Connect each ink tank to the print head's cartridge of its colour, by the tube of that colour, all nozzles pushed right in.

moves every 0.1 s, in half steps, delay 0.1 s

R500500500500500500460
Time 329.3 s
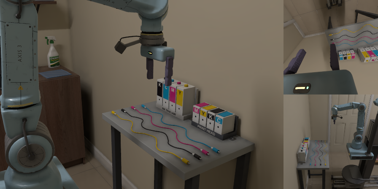C519 R504555447499600500445499583072e429490419

R506506502500506500460
R513516506501516498460
R519526512499526498461
R525534516499532498500
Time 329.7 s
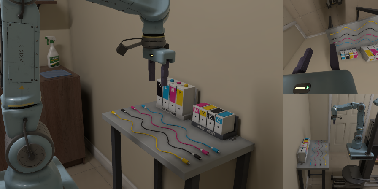C519 R506558448500600500455500589037e432491420

R534544518499534496500
R538550519499536496500
R541554523499538496500
R545558526499538496500
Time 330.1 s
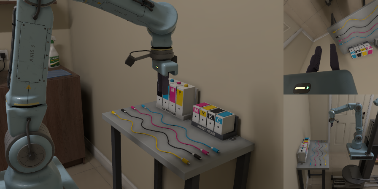C519 R514569453503600499481502598024e441492425

R548560527499536496500
R550564527501536496500
R550566527501538496500
R550568527499538496500
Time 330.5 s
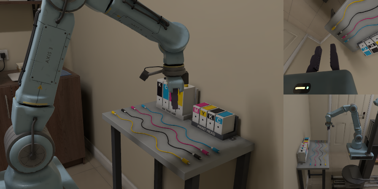C519 R524581458504600497506502600024e451495431

R552570528499538496500
R554570528499536496500
R552566528499536496500
R550566527499538496500
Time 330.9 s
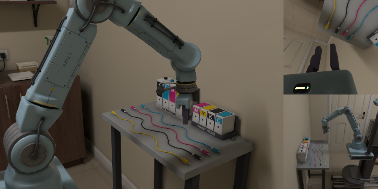C519 R536597464506600495534503594024e466503441

R549566525499538496500
R549564525499536496500
R545558526499536496500
R541554523499538496500
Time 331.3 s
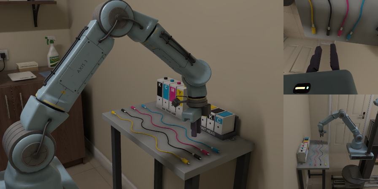C519 R548612471507599491562503578024e480516454

R536548519500538494500
R532544518499536496500
R527534514499530496500
R522528511501526496500
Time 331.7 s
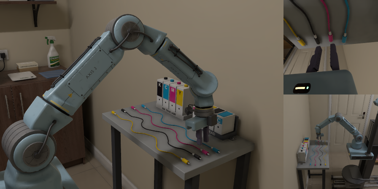C519 R554621474507599489580501560024e485524460

R511516505501518498500
R506506502
hold
hold
